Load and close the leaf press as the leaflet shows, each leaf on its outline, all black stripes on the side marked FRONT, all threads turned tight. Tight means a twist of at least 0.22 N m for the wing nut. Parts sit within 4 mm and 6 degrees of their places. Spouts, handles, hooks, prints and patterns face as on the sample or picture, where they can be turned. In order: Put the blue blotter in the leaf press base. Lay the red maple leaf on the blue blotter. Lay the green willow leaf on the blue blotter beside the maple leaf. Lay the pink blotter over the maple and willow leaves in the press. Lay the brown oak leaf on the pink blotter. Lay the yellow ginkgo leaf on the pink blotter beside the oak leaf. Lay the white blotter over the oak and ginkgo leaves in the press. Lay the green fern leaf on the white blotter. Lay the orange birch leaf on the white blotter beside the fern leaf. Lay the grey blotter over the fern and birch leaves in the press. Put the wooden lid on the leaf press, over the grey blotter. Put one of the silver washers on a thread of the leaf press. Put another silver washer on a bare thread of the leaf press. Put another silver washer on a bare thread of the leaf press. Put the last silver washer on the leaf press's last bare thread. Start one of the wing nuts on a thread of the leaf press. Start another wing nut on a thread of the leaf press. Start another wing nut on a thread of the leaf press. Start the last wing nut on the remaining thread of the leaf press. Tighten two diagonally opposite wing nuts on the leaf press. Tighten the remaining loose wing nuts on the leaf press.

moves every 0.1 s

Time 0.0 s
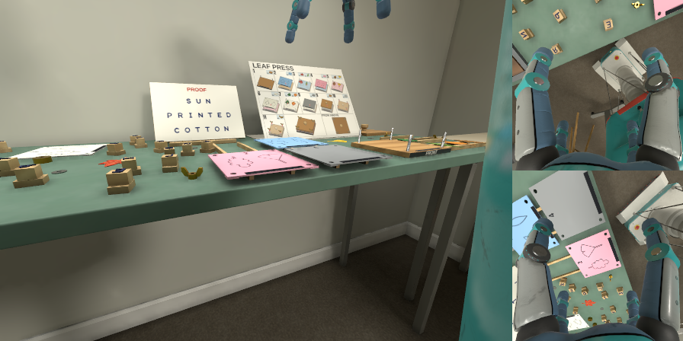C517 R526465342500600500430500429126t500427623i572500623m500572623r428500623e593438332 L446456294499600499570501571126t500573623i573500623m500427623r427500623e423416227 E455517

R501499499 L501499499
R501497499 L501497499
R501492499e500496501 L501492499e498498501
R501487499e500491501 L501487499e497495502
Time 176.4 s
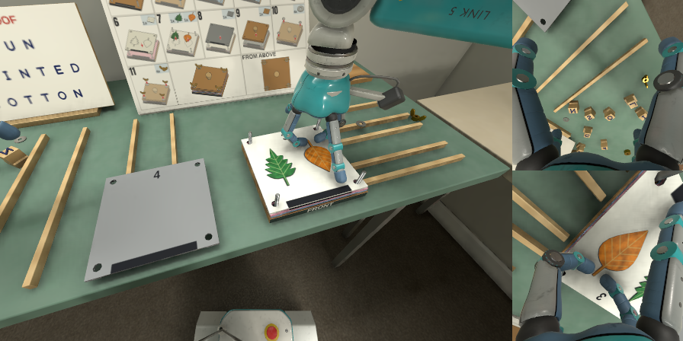C550 R522560322501600496405500470014t500486611i593500611m500513611r404500609e586505290 L413535288500600500536500407126t500586615i585500615m500414615r414500615e358449253 E500550

hold
hold
hold
R500490499 L510501500
R500479499 L521503500500501500500
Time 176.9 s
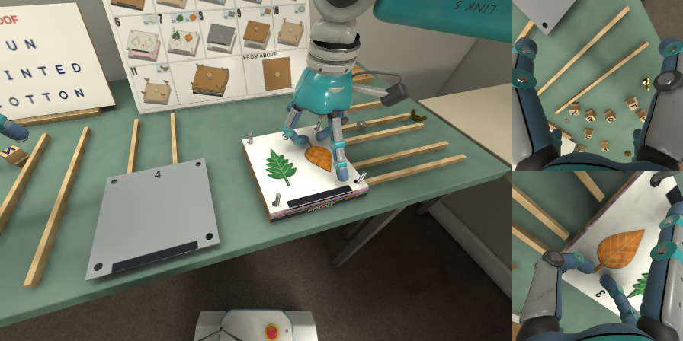C550 R522557321501600496404500470014t500486611i593500611m500513611r404500609e586505290 L416535288500600500535500406126t500586615i585500615m500414615r414500615e358450255 E500550

R500467500 L532506501500502500500
R501457499 L542509502500502500500e521517542
R506450497500498500500e510474511 L550510502500502500500e530519549
R514449493500496500500e520462512 L555511502500502500500e538522550
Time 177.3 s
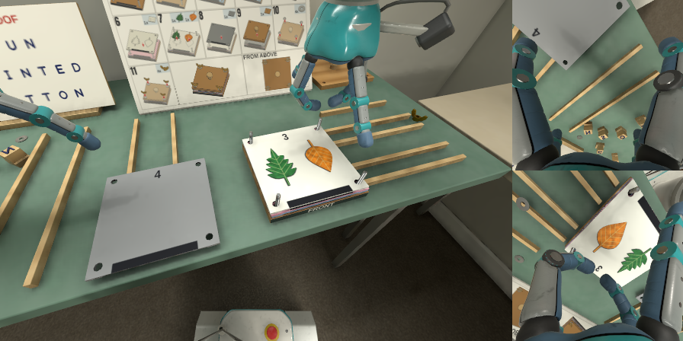C550 R524538321501600497405500468014t500486611i593500611m500513611r404500609e589497294 L435540289500600499532499405126t500586615i585500615m500414615r414500615e367457272 E500550

R527457486500494500500e533459506 L557511502501502500500e544524547
R537468478500491500500e544462496 L556512501501503500500e547525541
R545481474500489500500e549474484 L551516500500503499500e546525533
R549491472500488501500 L543521500500502499500
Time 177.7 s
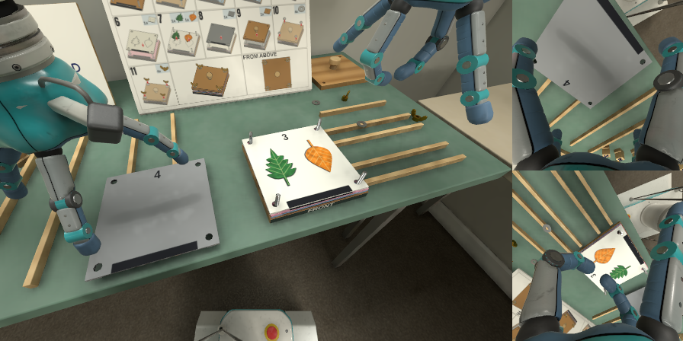C550 R538527313501600498409500457014t500486611i593500611m500513611r404500609e606482292 L456545290500600500529500404126t500586615i585500615m500414615r414500615e387468290 E500550

R549497471500488501500 L527523500
R549498471500487500500 L512521500
R550498472500487500500 L503514499
R549498473500487500500 L501507499
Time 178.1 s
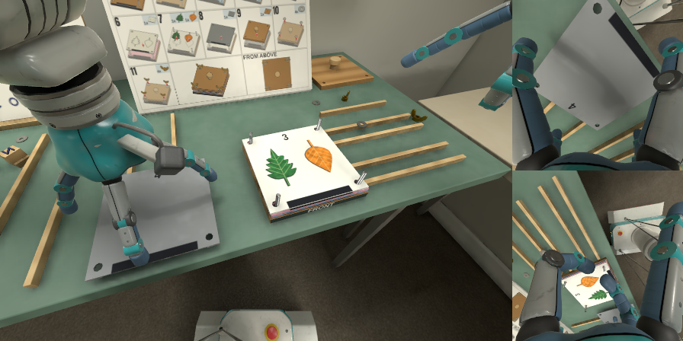C550 R562527300501600499420500439014t500486611i593500611m500513611r404500609e627477276 L463555290500600500529500404126t500586615i585500615m500414615r414500615e395476294 E500550

R549499472501488500500 L500502499
R548500473501488501500e533478445
R539507478500490501500e524480453 L499499499
R529514484500493500500
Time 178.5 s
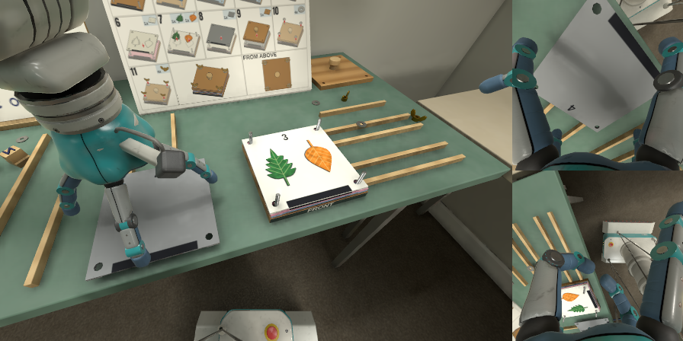C550 R579528291500600500430500428014t500486611i593500611m500513611r404500609e642468255 L463555290500600500529500404126t500586615i585500615m500414615r414500615e395476294 E500550

R516516492500496500500
R506513497
R501508499 L500499500
R500502499
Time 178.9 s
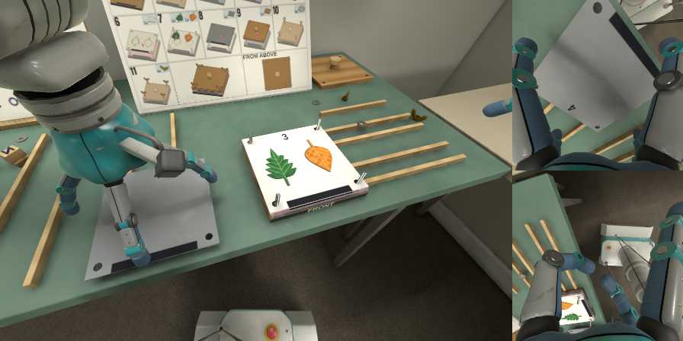C550 R583534289499600500433500426014t500486611i593500611m500513611r404500609e643467250 L463555290500600500529500404126t500586615i585500615m500414615r414500615e395476294 E500550

hold
hold
L500506499
L500514499
L500518499
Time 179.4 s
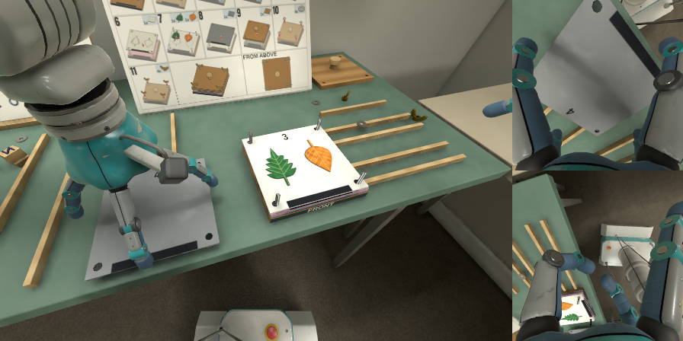C550 R583534289500600500433500426014t500486611i593500611m500513611r404500609e643467250 L463557290500600500529500404126t500586615i585500615m500414615r414500615e395478293 E500550

L500518499
L500515500
L500510500
hold
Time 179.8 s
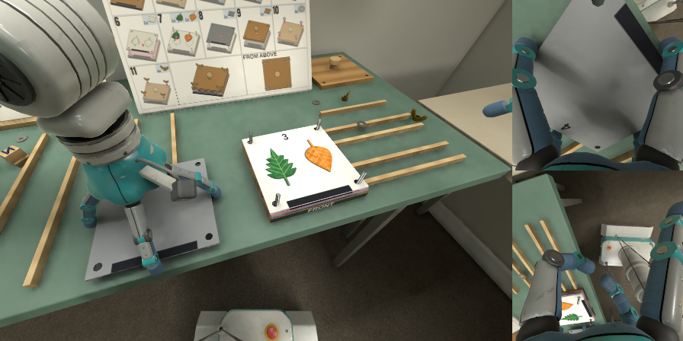C550 R583534289500600500433500426014t500486611i593500611m500513611r404500609e644467250 L463565290500600500529500404126t500586615i586500615m500414615r414500615e396483293 E500550

hold
L500499499t500495503
Lt500494504
Lt500499501i499500501r501500501
Lt500499501i494500503m500506503r506500503
Lt500499500
Lt500497501i494500503m500507504r506500503
Li496500503r504500503
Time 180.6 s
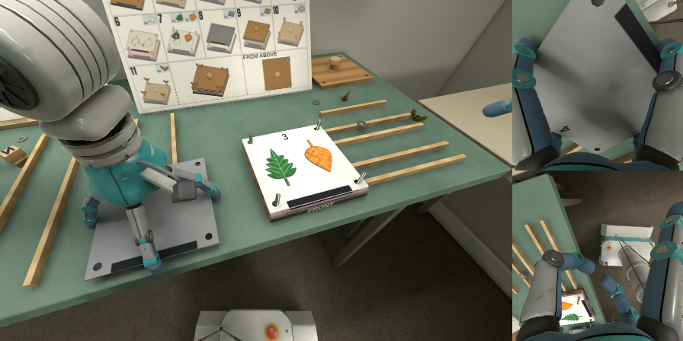C550 R583534289500600500433500426014t500486611i593500611m500513611r404500609e644467250 L463565290500600500529500404126t500584616i585500615m500415615r415500615e396483293 E500550

Lm500505503
Li495500503r505500503
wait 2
Rt500491500m500509500 L500494499
Rt500486501m500514500 L500487499
L501477500
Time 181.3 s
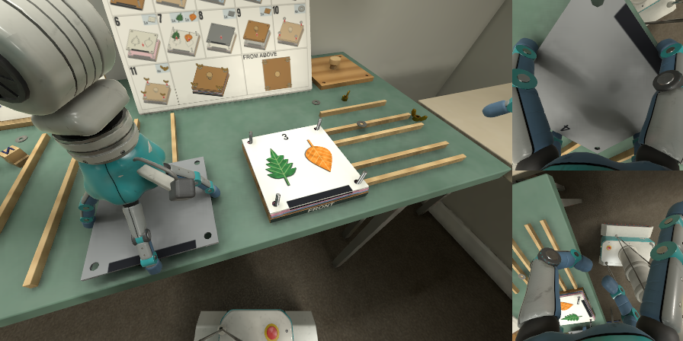C550 R583534289500600500433500426026t500480611i593500611m500519611r404500609e644467250 L463563290500600500528500404126t500584616i585500616m500415615r415500616e396482293 E500550

L502470501
L508463503
Rt500499499 L517460505
L530468510
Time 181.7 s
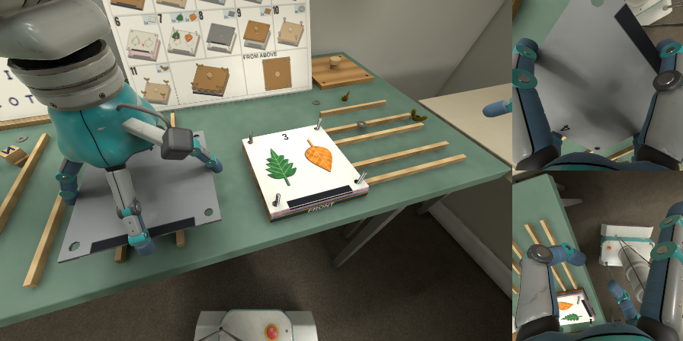C550 R583534289500600500433500426042t500472612i593500611m500527611r404500609e644467250 L467549291501600500529500404126t500584616i585500616m500415615r415500616e397473295 E500550

L542480515
L548490517
L550496518
L550499518
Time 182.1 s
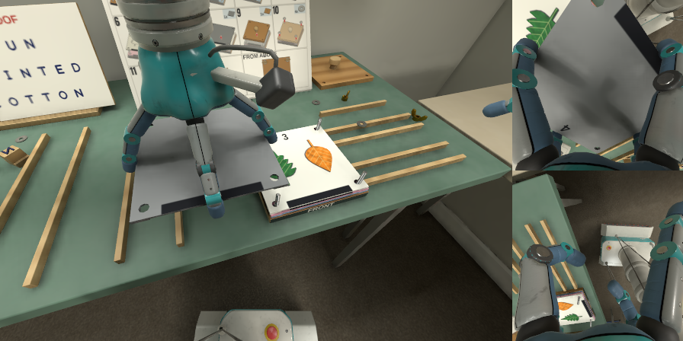C550 R583534289500600500433500426042t500472611i593500611m500527611r404500609e643467250 L486543299500600500528500404126t500584616i585500616m500415615r415500616e415472301 E500550

L550499517
L549498517
L548500517
L542506515
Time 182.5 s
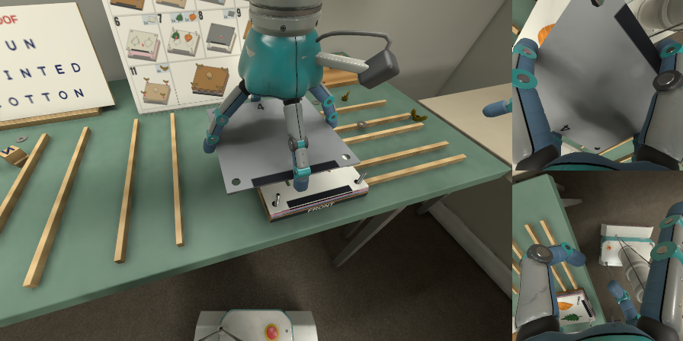C550 R583534289500600500433500426042t500472611i593500611m500527611r404500609e643467250 L507544306500600500528500404126t500584616i585500616m500415615r415500616e437474302 E500550

L533512511
L519517507
L507519503
L501514500i496499502m500506503r504499502
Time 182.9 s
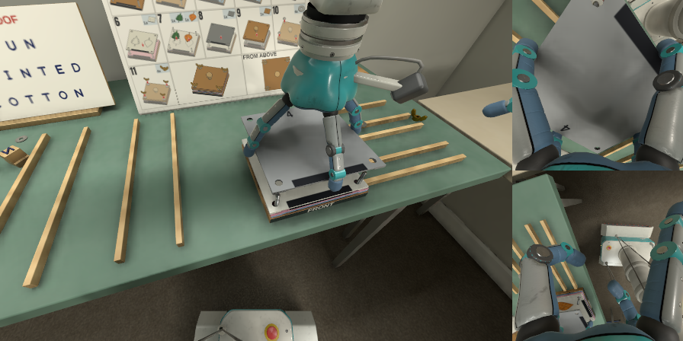C550 R583534289500600500433500426042t500472611i593500611m500527611r404500609e643467250 L517551310500600500528500404126t500584616i585500616m500415615r415500616e447479299 E500550

L500508500
L500504499
hold
hold
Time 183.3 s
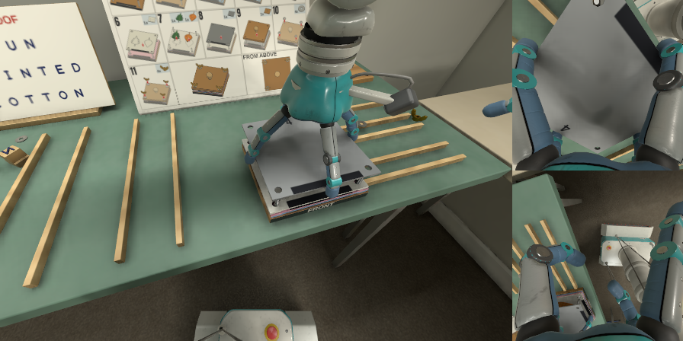C550 R583534289500600500433500426042t500472611i593500611m500527611r404500609e644467250 L517554310500600500528500404126t500584616i585500615m500416616r415500615e448480299 E500550

hold
L500499500
L500499500500499500500
L500500500
hold
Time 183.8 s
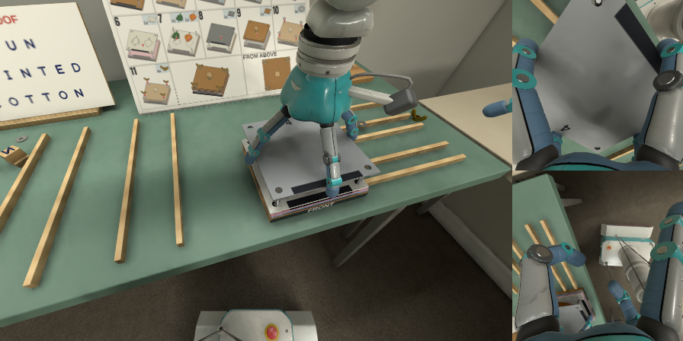C550 R583534289500600500433500426042t500472611i593500611m500527611r404500609e644467250 L517554310500600500529500404126t500584616i585500615m500416616r415500615e448480299 E500550

L500501499
L500503499
L500504499
L500504500
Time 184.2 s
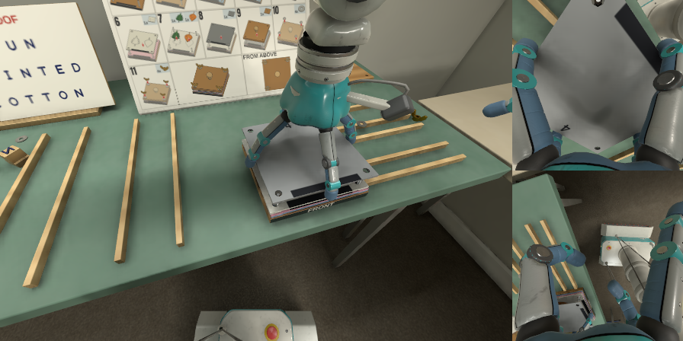C550 R583534289500600500433500426042t500472611i593500611m500527611r404500609e644467250 L517556310500600500529500404126t500584616i585500615m500416616r415500615e448481299 E500550

L500505500
L500505499
L500504499
L500504499
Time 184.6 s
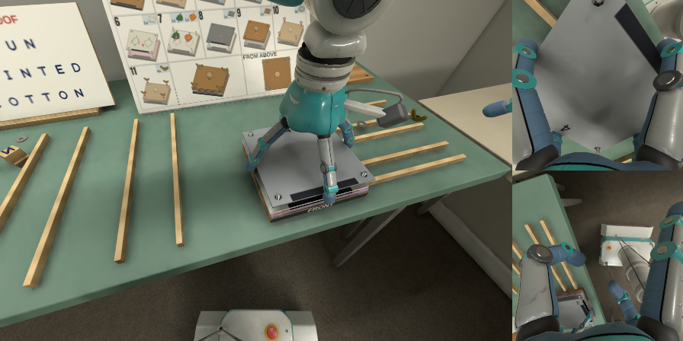C550 R583534289500600500433500426042t500472611i593500611m500527611r404500609e644467250 L517558310500600500529500404126t500584616i585500615m500416616r415500615e449483298 E500550

L500505499
L500505499
L500504499
L500503499
